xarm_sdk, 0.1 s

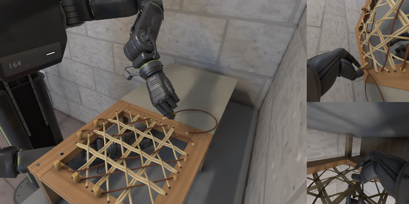R 547 25 859, 75 1 67, 37 82 -43, 7, tips 12 25 104, 13 53 105, 5 36 62, -8 34 55, -18 33 50. L 587 62 952, 51 28 -81, -49 87 0, 3, tips 13 -28 104, 13 -50 105, 6 -38 52, -9 -35 47, -18 -35 43. Base. Camera 731 -315 1261, -39 73 -56, 87 49 3
right.set_servo_cartesian([547.1, 25.2, 859.3, -33.0, 37.3, -46.0])
right.set_gripper_position(75)
right.move_thumb(12.2, 25.1, 104.2)
right.move_index(13.3, 53.5, 105.2)
right.move_middle(4.8, 36.2, 62.1)
right.move_ring(-8.1, 33.9, 55.3)
right.move_little(-18.2, 32.7, 50.2)
left.set_servo_cartesian([586.5, 61.8, 951.5, -179.7, 35.5, -150.7])
left.set_gripper_position(28)
left.move_thumb(13.0, -28.5, 104.1)
left.move_index(13.2, -49.5, 105.0)
left.move_middle(5.5, -37.9, 52.4)
left.move_ring(-8.8, -35.3, 46.9)
left.move_little(-18.4, -35.2, 42.8)
base.move(0.0, 0.0, 0.0)

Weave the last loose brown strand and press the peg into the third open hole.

right.set_servo_cartesian([547.1, 25.7, 859.3, -33.0, 37.3, -46.0])
right.set_gripper_position(76)
right.move_thumb(12.6, 25.7, 104.0)
right.move_index(12.9, 52.8, 105.4)
right.move_middle(4.7, 36.3, 62.2)
right.move_ring(-8.2, 34.0, 54.8)
right.move_little(-18.1, 32.7, 50.4)
left.set_servo_cartesian([582.9, 36.9, 924.0, -180.0, 37.0, -152.9])
left.set_gripper_position(0)
left.move_thumb(13.9, -37.7, 101.4)
left.move_index(14.2, -41.5, 102.2)
left.move_middle(5.5, -37.9, 52.3)
left.move_ring(-9.0, -35.5, 46.7)
left.move_little(-18.1, -35.2, 42.8)
